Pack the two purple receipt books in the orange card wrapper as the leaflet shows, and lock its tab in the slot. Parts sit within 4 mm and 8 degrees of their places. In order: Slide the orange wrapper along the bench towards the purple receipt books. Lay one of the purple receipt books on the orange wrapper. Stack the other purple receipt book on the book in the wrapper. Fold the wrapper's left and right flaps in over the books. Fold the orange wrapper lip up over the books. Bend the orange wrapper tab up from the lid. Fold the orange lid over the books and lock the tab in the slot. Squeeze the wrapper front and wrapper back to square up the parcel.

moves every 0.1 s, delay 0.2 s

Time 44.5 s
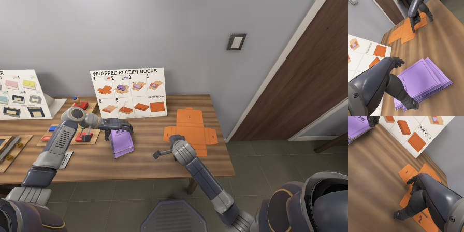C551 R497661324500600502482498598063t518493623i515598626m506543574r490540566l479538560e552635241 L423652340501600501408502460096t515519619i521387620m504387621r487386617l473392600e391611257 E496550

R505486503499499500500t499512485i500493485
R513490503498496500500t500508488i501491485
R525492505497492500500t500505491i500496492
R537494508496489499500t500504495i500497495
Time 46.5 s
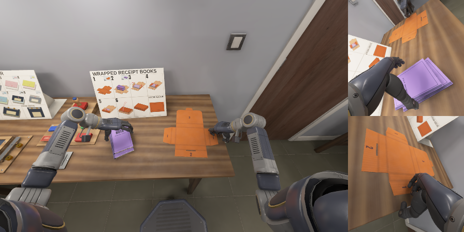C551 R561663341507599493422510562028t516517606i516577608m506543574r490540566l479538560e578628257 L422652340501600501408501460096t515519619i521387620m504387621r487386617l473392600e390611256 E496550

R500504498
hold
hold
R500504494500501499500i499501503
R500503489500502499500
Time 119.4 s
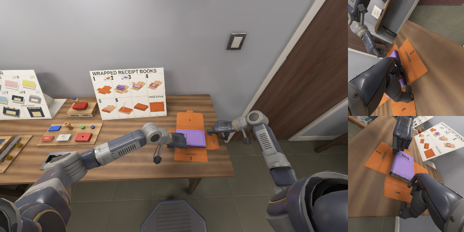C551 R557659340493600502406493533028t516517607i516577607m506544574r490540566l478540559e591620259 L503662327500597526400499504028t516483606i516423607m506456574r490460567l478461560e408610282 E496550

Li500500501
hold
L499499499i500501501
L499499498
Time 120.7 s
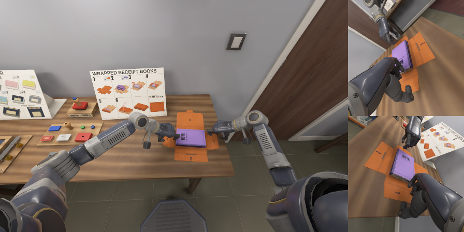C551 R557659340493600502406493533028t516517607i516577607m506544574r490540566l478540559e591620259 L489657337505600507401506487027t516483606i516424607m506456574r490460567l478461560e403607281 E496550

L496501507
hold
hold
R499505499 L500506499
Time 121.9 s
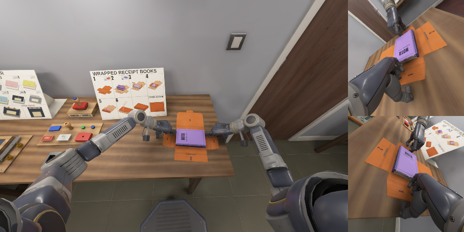C551 R556665341493600502406493533028t516517607i516577607m506544574r490540566l478540559e590621259 L486665345506600501402507481027t516482606i516424607m506456574r490460567l478461560e407608284 E496550

R496501500 L504502498
R493500500 L507502498
R491500500e501499500 L508502498
R492499499 L507501498
R494497499 L506499498
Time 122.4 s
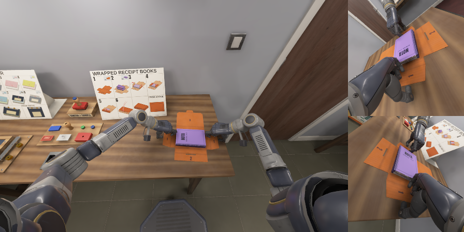C551 R555665341494600502406493533028t516517607i516577607m506544574r490540566l478540559e589622259 L487664345506600501402506481027t516483606i516424607m506456574r490460567l478461560e408608284 E496550

R495495499 L505496498
R495493499 L505494498i500498501
R495492499 L505492497
R494491498t501503498i500501501 L505490497t500497499i499498501e499494505
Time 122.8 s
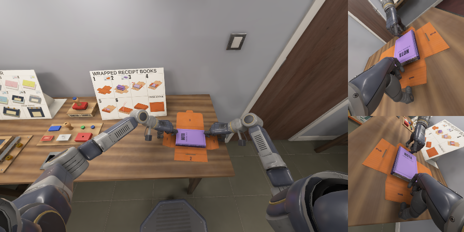C551 R554664341494600502406493533029t516515608i516575607m506544574r490540566l478540559e590621259 L488664345506600501402506481029t516485607i516425607m506456574r490460567l478461560e408608285 E496550

R493490498t501504498 L506489497t501496498i500499500
R491490499t502504497 L508489497
R489490499 L511489497t501495498
R486490500t502504498 L514490497t501495498
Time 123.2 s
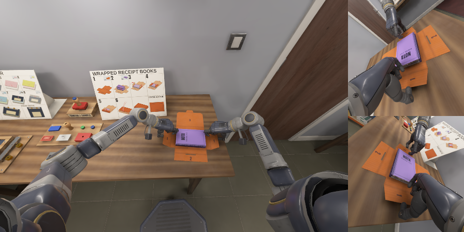C551 R553660341494600502406493533030t515515607i516577608m506544574r490540566l478540559e590621259 L489661345506600501402506481030t515485608i516423608m506456574r490460567l478461560e407606286 E496550

R484492500 L515492497
R488497499 L512497497t502496498
hold
Rt501499500
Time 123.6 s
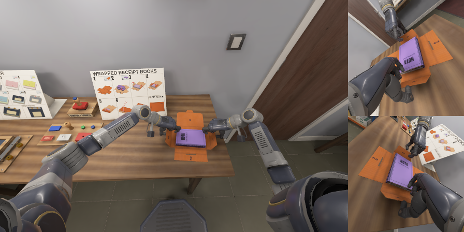C551 R549655341494600502406493533026t516519606i516577608m506544574r490540566l478540559e591620261 L493656345506600501402506481027t515482606i516423608m506456574r490460567l478461560e409604289 E496550

hold
R498504499500500500500
Rt500497501
Lt500502501
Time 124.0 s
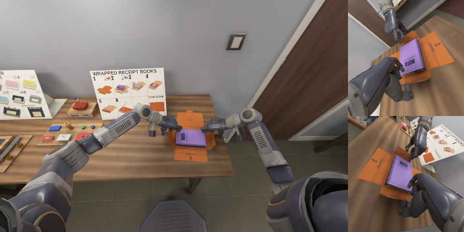C551 R548655341494600502406493533025t517520605i516577608m506544574r490540566l478540559e591620261 L494655345506600501402506481024t517479605i516423608m506456574r490460567l478461560e409604289 E496550

Rt500496501
Lt500503501
Lt501504501
hold
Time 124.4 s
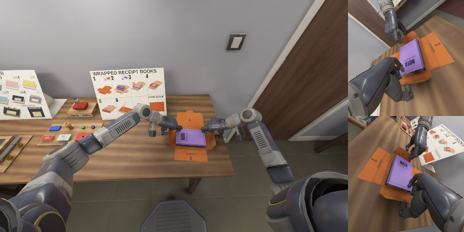C551 R548655341494600502406494533028t516518606i516577608m506544574r490540566l478540559e591620262 L494655345506600501402506481025t516480605i516423608m506456574r490460567l478461560e409604289 E496550

Lt501503501
hold
Rt502500500
hold
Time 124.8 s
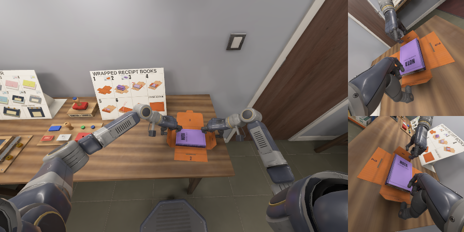C551 R548655341494600502406494533029t516516607i516577608m506544574r490540566l478540559e591620261 L494655345506600502402506481028t516483607i516423608m506456574r490460567l478461560e409604289 E496550

Rt502501499
Lt501499500
R501502500500498503500t501493508i499508510 L499502495502501498500t500507509i499491511
R508499503500496507500t501485516i499513517 L492499491507503494500t500514517i499484518
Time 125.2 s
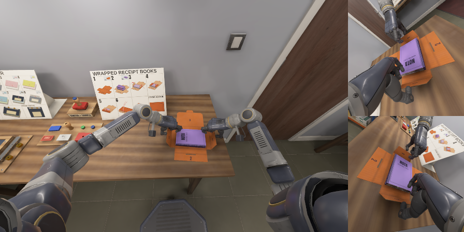C551 R549655341494600502406494533029t516516607i516577608m506544574r490540566l478540559e591620261 L494655345506600501402506481030t516485607i516423608m506456574r490460567l478461560e409604289 E496550

R514498506499495510500t496475516i499523514 L485498488510505491500t500524515i499480515
R517497507499494511500t499477508i500520505 L481498487511506491500t499521507i500484506
R515499507499492511500t500486502 L483501486510507491500t502513501i501491500
R511503507499491512500t501496500 L488505485510508490500t500505499i500494498e495517468
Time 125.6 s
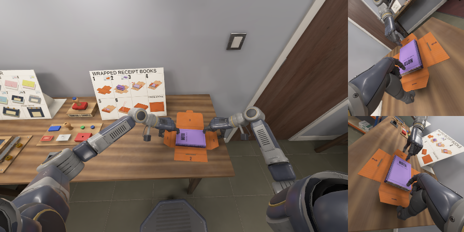C551 R551655342486599501405486528051t517502622i515593624m506544574r490540566l478540559e592619263 L490654342513599509402514486053t515499623i515406625m506456574r490460567l478461560e404608281 E496550

R505505507499491512500t499499500 L496506485509508490500
R497505508499490511500i500501500 L503505486509509490500t499500500i500497499
R494503506499492508500 L506504488507508493500
R496501502
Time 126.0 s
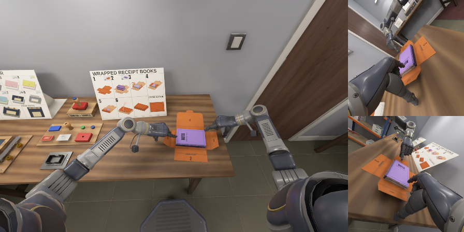C551 R556656346469595497406470517071t516488623i515605624m506544574r490540566l478540559e593615271 L486656337529593522405530500070t515512623i515398625m506456574r490460567l478461560e402616267 E496550

L501503498500501499500
Lt503495502
Rt498503501 Lt504495502
R495501499 L504501499t505494503
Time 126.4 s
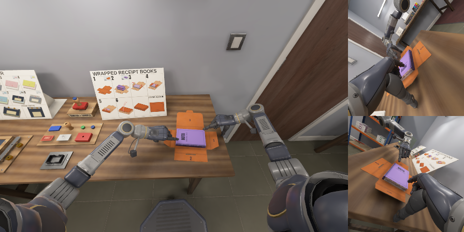C551 R554656348463593494408463510074t516486622i515606624m506544574r490540566l478540559e592612277 L488656335536590525407535508075t512516621i515395624m506456574r490460567l478461560e403619263 E496550

R488498500 L512499498t505493503
R482497500t498503501 L517498498
R481497500500500501500t499501500 L519498497t503495502
R481497500t500499500e498501502 L518497497
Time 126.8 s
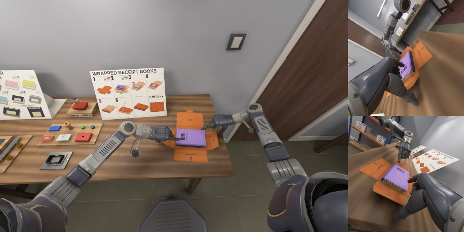C551 R551655348463593493407463510072t515488623i515606624m506544574r490540566l478540559e591613277 L491656334536590525407535508071t516512623i515395624m506456574r490460567l478461560e404619263 E496550

R482494500 L518495498t499501500e503497511
R484490499500500501500t501501500 L516491498500500499500
R488486499500500503500t502501500 L511486498500501497500t498501500
R490483500500501504500t502501501 L509483498500501496500
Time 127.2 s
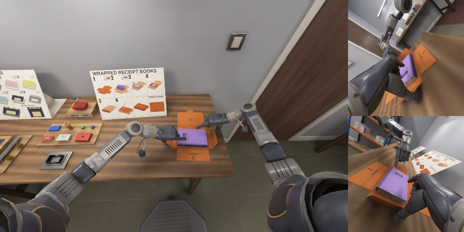C551 R543653348462592493408463510073t514487623i515606624m506544574r490540566l478540559e590614277 L499654334536590525407536508071t517511623i515395624m506456574r490460567l478461560e406619267 E496550

R489483500500501503500 L511483498500501497500t499500500
R486486500501500502500 L513486498501501498500
R483491500t500502501 L515490498501500498500t499500500
R481494500 L516494498
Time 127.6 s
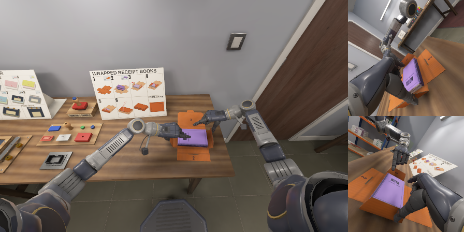C551 R538647349458591493410459511073t516487622i515606624m506544574r490540566l478540559e589614277 L504647333540588524409539509072t516512623i515395624m506456574r490460567l478461560e407618270 E496550

R481496500 L517496498
R481499500 L518499498500500501500e506495513
R481503500500500499500t499502500 L518504498500500502500
R483509500499500494500 L517510498500498506500
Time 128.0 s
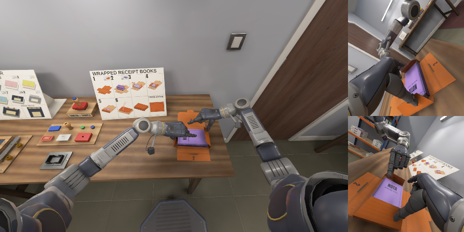C551 R530644349458590494410458511072t516488623i515606624m506544574r490540566l478540559e587615278 L511645332541588524409540509072t515513623i515395624m506456574r490460567l478461560e409617273 E496550

R486515499499499488500 L514515499500497511500t500498501
R489517499499498483500e501491512 L509513500500497511500
R492516499499498482500e502488515 L503506500500498506500t501498501
R494514499499498482500
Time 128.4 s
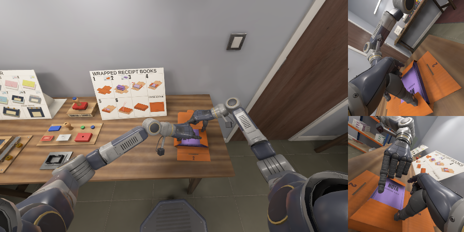C551 R524650349469595492405470510071t515489623i515606624m506544574r490540566l478540559e585615281 L517650332530592525405529507072t514513623i515395624m506456574r490460567l478461560e413614280 E496550

R494514498500498482500t499500500
R496512498500499486500 L499497499
R499508498 L499494499
L499493499t500501500
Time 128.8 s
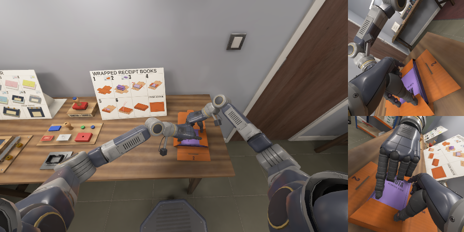C551 R522655350497599490400497507073t515487622i515606623m506544574r490540566l478540559e585610288 L518651333527593525404526505071t515512623i515395624m506456574r490460567l478461560e414613283 E496550

R501506499499500499500
R500506499i501498501 L499498500
Rt500501500
Ri501497501
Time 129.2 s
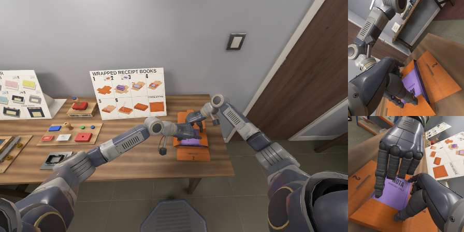C551 R522655350498599490400499508073t515488623i515607623m506544574r490540566l478540559e585609289 L517649333527593525404526505071t515512623i515395624m506456574r490460567l478461560e413612284 E496550

hold
Rt499502500
Rt500504501
Rt500505501i500497501
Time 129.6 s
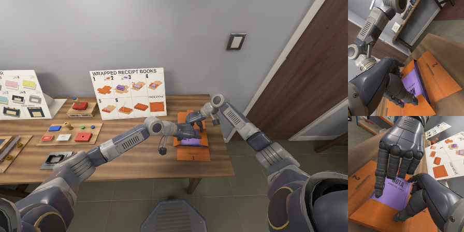C551 R522655350498599490400499508073t516487622i516606623m506544574r490540566l478540559e585609289 L517648333527593525404526505071t515512623i515395624m506456574r490460567l478461560e413612284 E496550

Rt499505501 L498498498t500488501i500507501
L495494495t500484501i499511502
L493492492500499500500t500485499i500512501
Ri499497501 L494495492500498501500t500490493i500513493e493498497
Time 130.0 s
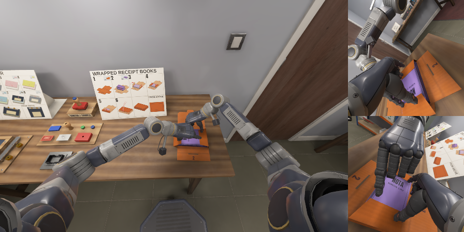C551 R522655350498599490400499508072t516488622i516606623m506544574r490540566l478540559e585609289 L517648332527593525404526505063t515506624i515399625m506456574r490460567l478461560e413612283 E496550

Ri499496501 L497500493498496501500t501489486i500511490e495498498
Ri499495501 L498502494497494502500t501490485i501512483
Ri500495501 L499502494497492502500t500495491i501509488
Ri500494502 L499501494497490502500t500496494i501504492
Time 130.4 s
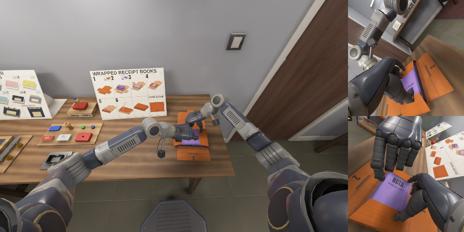C551 R522655350498599490400499508071t515489622i515605624m506544574r490540566l478540559e585609289 L515647329525594525403525501037t516489615i515416618m506456574r490460567l478461560e410612282 E496550

Ri500493502 L499501494496489503500t499499500i499499501r500500499
Ri500491503 L499502494495488503500t500495498i500502499m500500498r500500498l500500499
Ri500491503 L500503494494487503500t500501500i500501499m501500500r500500499l501500500
Ri501490503 L500504494494487502500t500498499i501504497m500500499r500500499l501500499
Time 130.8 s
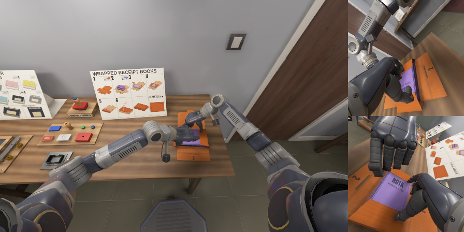C551 R522655350498599490400499507070t515489623i515604624m506544574r490540566l478540559e585609289 L514647327517596523403521485030t516484608i516421609m506456574r490460566l478461560e411614280 E496550

L499505493494486502500t500500499i500499500m500500501r500500501l500500501
L499506492494486502500i500499500
L499506490494487502500i500499501
Ri500494501 L498506489495488501500
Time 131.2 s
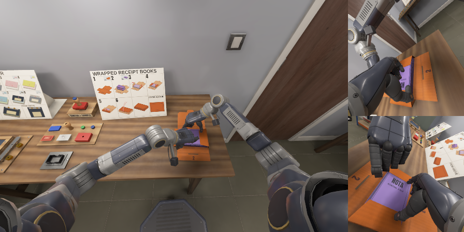C551 R522655350498599490400499508067t515490623i515600625m506544574r490540566l478540559e585609289 L514650324510598517408516463027t516482607i516424607m506456574r490460566l479461559e415619276 E496550

Ri500495501 L498507487495488501500
L498510484495489501500e507511485
L499513481495490500500e506512480
Rt500502501 L499518478495489500500e508514471
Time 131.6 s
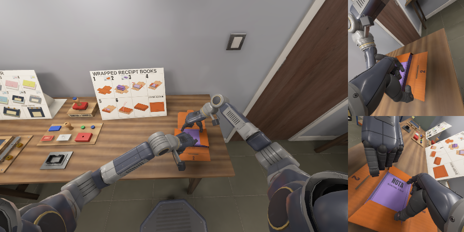C551 R522655350498599490400499508067t515490623i515600625m506544574r490540566l478540559e585609289 L513653318506599510417510446027t516482606i516423608m506456574r490460566l478461560e419624270 E496550

L500517480496491500500e508512472
L500509489e504506486
hold
Rt501502500i501496501
